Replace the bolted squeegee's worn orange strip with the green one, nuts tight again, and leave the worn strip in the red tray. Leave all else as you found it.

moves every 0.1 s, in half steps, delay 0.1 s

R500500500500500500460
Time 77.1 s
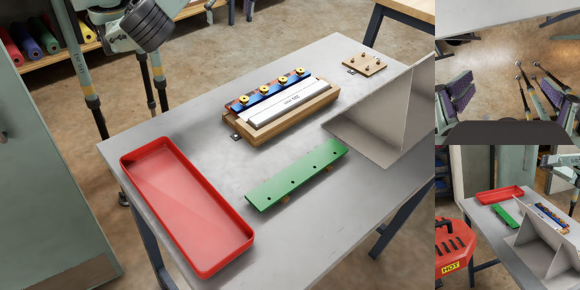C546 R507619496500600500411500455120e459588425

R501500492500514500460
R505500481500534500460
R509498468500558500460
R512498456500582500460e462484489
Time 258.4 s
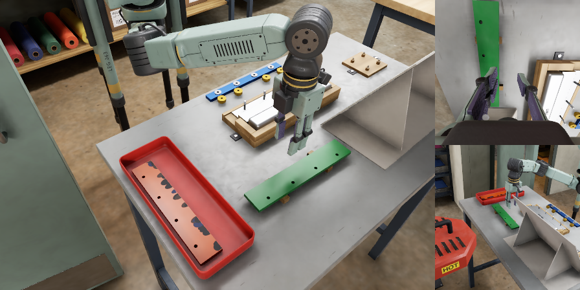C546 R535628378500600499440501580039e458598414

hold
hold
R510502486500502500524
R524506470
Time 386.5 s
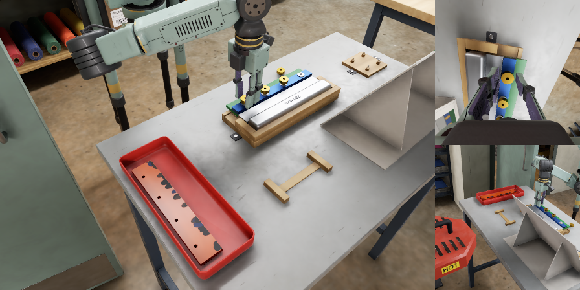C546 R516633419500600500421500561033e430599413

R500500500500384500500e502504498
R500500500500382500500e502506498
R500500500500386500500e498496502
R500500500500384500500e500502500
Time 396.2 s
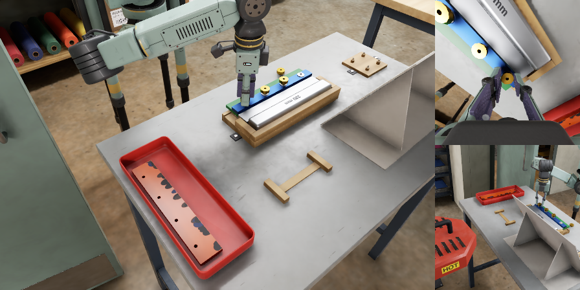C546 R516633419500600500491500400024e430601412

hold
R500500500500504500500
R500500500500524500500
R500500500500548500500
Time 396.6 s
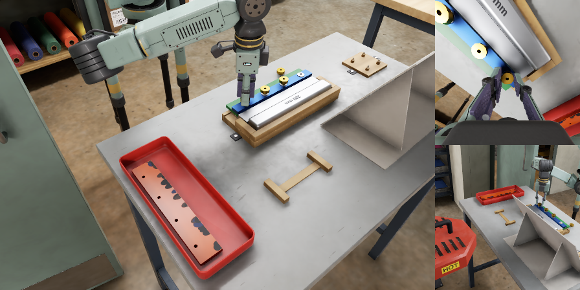C546 R516633419500600500490500401024e430601412

R500500500500580500500
R500500500500602500500
R500500500500614500500
R502500500500614500500e492466517
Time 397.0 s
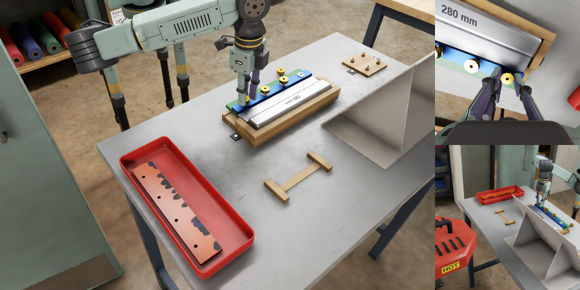C546 R516633419500600500438500421023e428595415

R502500500500614500500e496476513
R502500500500616500500e500496502
R502500500500616500500e501506496
R502500500500618500500e502500500
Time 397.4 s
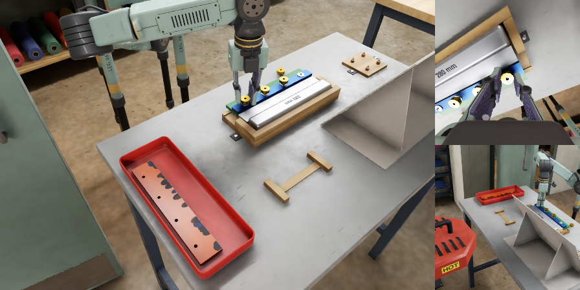C546 R516633419500600500400500496023e427590417

R502500500500614500500e502500500
R502500500500606500500e500496502
R502500500500566500500
R502500500500528500500
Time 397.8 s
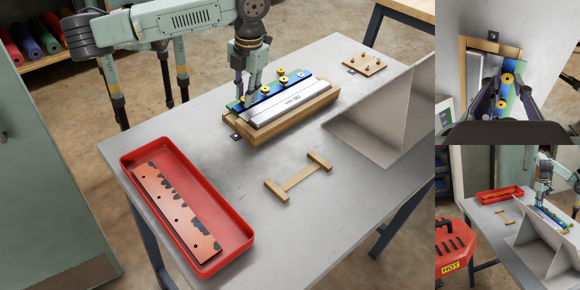C546 R516633419500600500430500572024e427590417

hold
hold
R500500498500502498512
hold
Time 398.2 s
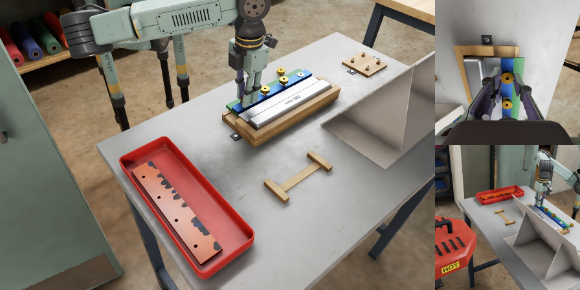C546 R516633419500600500439500579023e427589418

hold
hold
R500496502
R505480509
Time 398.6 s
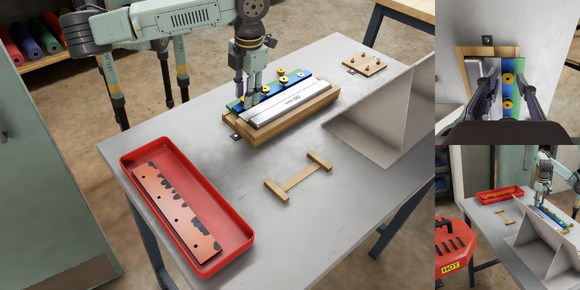C546 R516633419500600500440500580036e427589418

R513468520500498500500
R529476548500494502500e543508490
R545492574500490502500e562514485
R555502587500488500500
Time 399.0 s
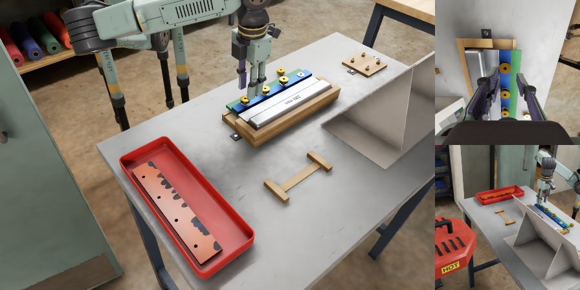C546 R519628424500600500438500579036e431589418

R558502590500488500500
R556500589500488500500e579502500
R556500589500488500500e587514499
R556502589502488500500e584504510
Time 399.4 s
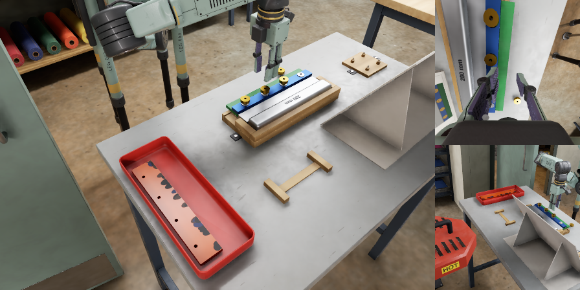C546 R531628444500600500431500573036e448588417

R554504589502490500500e578492519
R551510585500490498500e578498521
R548516576500488498500e579524513
R529528544502490500500e555536502
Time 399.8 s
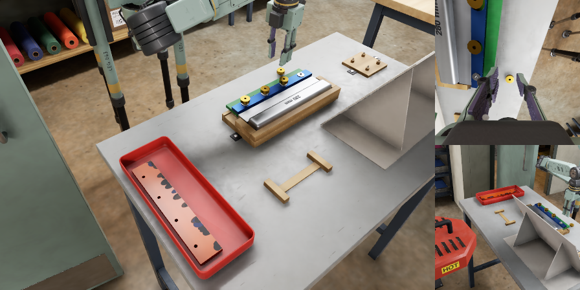C546 R543629463500600500425500567036e466588421

R513536518502494500500e523530494
R503524504
R500508500
hold
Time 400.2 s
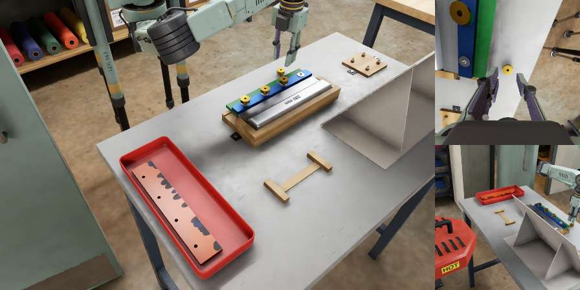C546 R547635470500600500422500563036e474594421

hold
hold
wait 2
R498514498
R495530497
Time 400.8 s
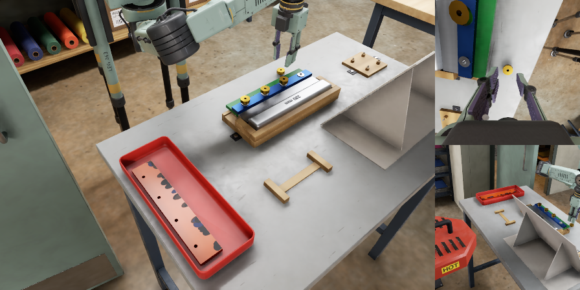C546 R547635469500600500422500563036e473594421

R497536496
R500534498
R500528500
R500522500
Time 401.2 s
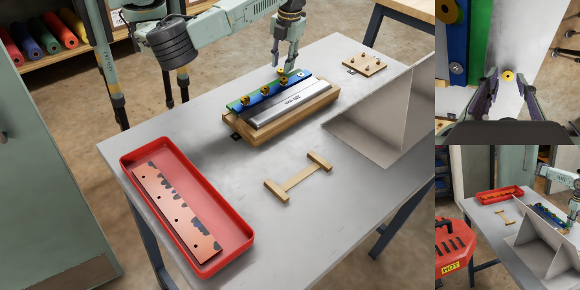C546 R547643469500600500422500563036e473597419

R500512500
hold
hold
R500500500500500500479
hold
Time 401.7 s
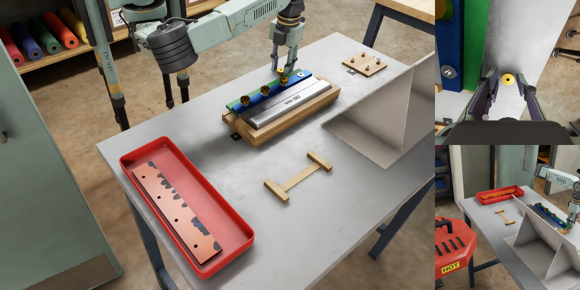C546 R547645469500600500422500563036e473598418

hold
hold
hold
hold
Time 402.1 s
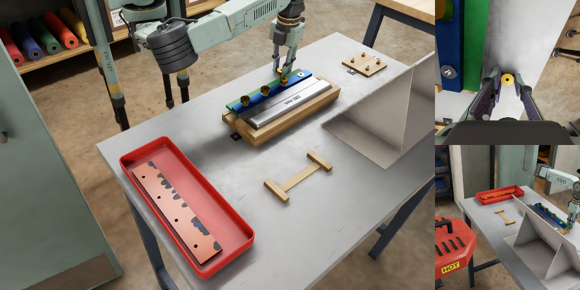C546 R547646469500600500422500563024e473598418

hold
hold
R500496500500498500500
R500478500500496500500
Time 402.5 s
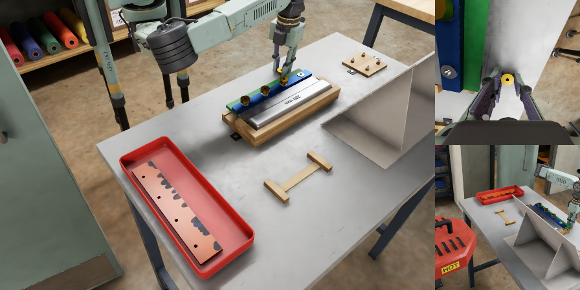C546 R547646469500600500422500563024e473598418

R500460500500488500500
R500452500500456500500
R500454500500422500500
R500454500500404500500
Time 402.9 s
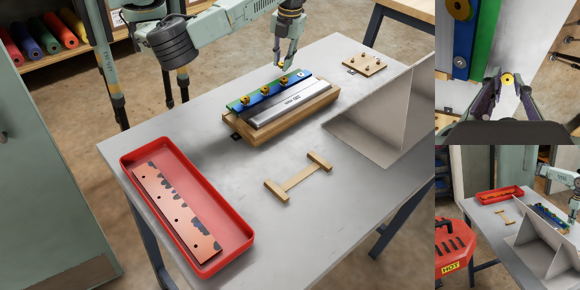C546 R547638469500600500413500550024e473597419

R502456498498400500500e513498506
R512468486498394500500e511494506
R524484474500394500500e507490507
R533496465500396500500e511502504
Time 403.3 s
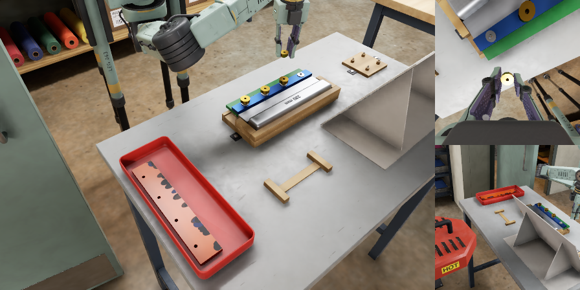C546 R548629468500600500403500476024e477598420

R535500462500396498500e509500505
R535502464500396498500e513504504
R535502462498394498500e511496506
R533504465498402498500e511500506
